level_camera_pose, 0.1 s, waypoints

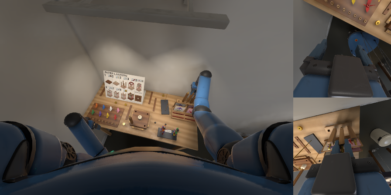R 425 735 512, 0 100 0, 97 0 -22, 17. L -396 711 193, -8 99 9, 100 8 0, 94. Base. Camera 927, 0 84 54, 100 0 0
R606684378500600500597500478017 L401678298492599509600508500094 B500500500

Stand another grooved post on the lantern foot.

R606666378500600500598500478000 L401678298493599510600507500094
